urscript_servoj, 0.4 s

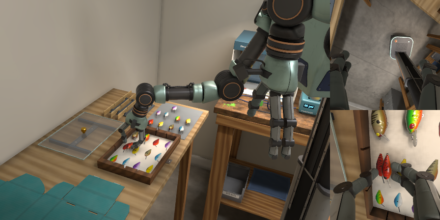R joints 19 1 68 -4 -74 -158, 571 -269 31, 23 -9 -97, -90 36 -24, 23, tips 0 -21 145, 12 18 147, -12 19 147. L joints 12 117 140 -63 78 -46, 315 326 460, 0 0 -100, 0 -100 0, 126, tips 0 75 145, 12 -74 147, -12 -74 147. Torso joints 934. Base. Camera 576 833 763, -11 -88 -46, -99 9 7
servoj([0.3260, 0.0227, 1.1905, -0.0706, -1.2846, -2.7503]) # right
rq_move(209) # right
set_thumb([0.000, -0.021, 0.145]) # right
set_index([0.012, 0.018, 0.147]) # right
set_middle([-0.012, 0.019, 0.147]) # right
servoj([0.2051, 2.0371, 2.4425, -1.1054, 1.3644, -0.7975]) # left
rq_move(0) # left
set_thumb([0.000, 0.075, 0.145]) # left
set_index([0.012, -0.074, 0.147]) # left
set_middle([-0.012, -0.074, 0.147]) # left
set_torso([0.934])
set_base([0.000, 0.000, 0.0000])

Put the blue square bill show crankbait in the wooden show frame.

servoj([0.1762, -0.0137, 1.3520, -0.2007, -1.0765, -2.7274]) # right
rq_move(208) # right
set_thumb([0.000, -0.022, 0.145]) # right
set_index([0.012, 0.019, 0.147]) # right
set_middle([-0.012, 0.019, 0.146]) # right
servoj([0.1923, 2.0582, 2.4374, -1.0978, 1.3436, -0.8078]) # left
set_base([0.000, 0.000, -0.0003])
